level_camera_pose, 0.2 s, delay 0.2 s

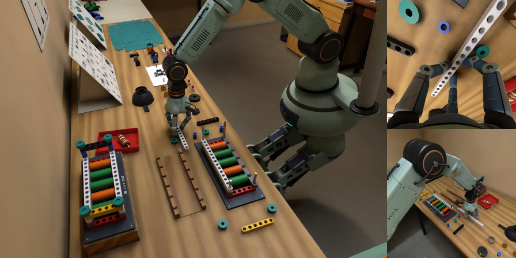R -75 667 822, 0 100 0, -95 -1 -32, 29, tips 0 -7 147, 23 19 147, -23 19 147. Base. Camera 683, -2 64 77, 100 3 0
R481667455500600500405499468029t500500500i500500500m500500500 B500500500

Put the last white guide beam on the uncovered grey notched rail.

R484650453500600500405499468014t500511495i500494499m500494499
